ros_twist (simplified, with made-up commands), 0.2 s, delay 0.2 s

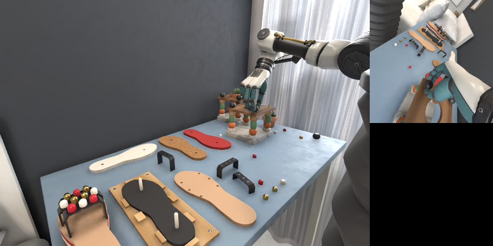R 477 -374 150, 0 0 -100, 8 100 0, 22, tips 15 27 124, 23 65 125, 7 65 125, -10 40 66, -22 39 59. Base. Camera 129 296 346, 70 -63 -33, -68 -73 -4

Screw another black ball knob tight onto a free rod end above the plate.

twist: {linear: {x: -0.002, y: -0.003, z: 0.001}, angular: {x: 0.01, y: 0.01, z: -1.87}}
gripper: {position: 0.002}
thumb: {thumb_x: 0.010, thumb_y: 0.093, thumb_z: -0.047}
index: {index_x: -0.006, index_y: -0.051, index_z: -0.023}
middle: {middle_x: -0.003, middle_y: -0.048, middle_z: -0.025}
ring: {ring_x: 0.000, ring_y: 0.000, ring_z: -0.007}
little: {little_x: 0.002, little_y: 0.003, little_z: -0.005}
cmd_vel: {linear: {x: 0.000, y: 0.000}, angular: {z: 0.00}}
